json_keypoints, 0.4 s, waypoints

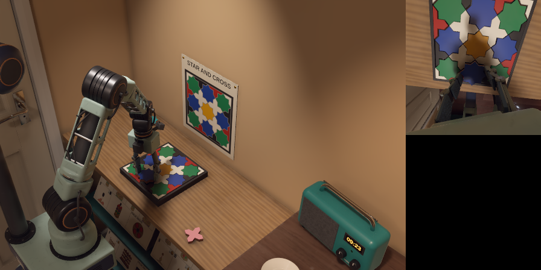R 405 156 60, 0 0 -100, 39 -92 0, 64. Base. Camera -295 -927 1241, 52 58 -62, 75 -67 0
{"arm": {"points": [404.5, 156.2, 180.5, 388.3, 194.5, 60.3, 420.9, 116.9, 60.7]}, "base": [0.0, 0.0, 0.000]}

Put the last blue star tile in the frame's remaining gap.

{"arm": {"points": [404.4, 156.9, 172.1, 390.1, 191.2, 52.0, 418.8, 121.6, 52.3]}}
